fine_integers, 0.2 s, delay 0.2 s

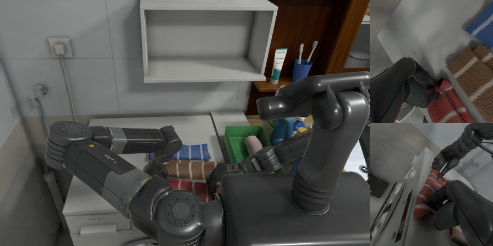R 352 76 21, 4 27 -96, 12 95 28, 10, tips 13 33 124, 21 58 125, 4 59 125, -13 54 122, -27 53 109. L 391 270 21, -5 -35 -93, -13 -93 36, 4, tips 15 -30 125, 22 -48 125, 4 -50 125, -13 -47 122, -27 -49 109. Base. Camera -301 249 786, 81 -7 -58, -6 -100 3
35157,7586,2102,1996,30837,4352,1019,1283,3289,12440,2149,5755,12546,373,5861,12549,-1283,5425,12219,-2724,5317,10892,39091,27011,2093,27714,-1895,-400,386,1546,-2966,12520,2181,-4752,12474,445,-4953,12512,-1263,-4748,12188,-2722,-4923,10873,0,0,0

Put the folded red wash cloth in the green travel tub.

35298,7748,4242,2235,30859,4144,0,1668,5132,11814,2052,4667,12145,429,5380,12345,-1240,5224,12160,-2709,5310,10892,39093,26947,4395,28067,-2076,-380,0,1705,-5215,11818,1977,-3783,12079,452,-4571,12322,-1257,-4794,12176,-2726,-4968,10920,9,-4,-2
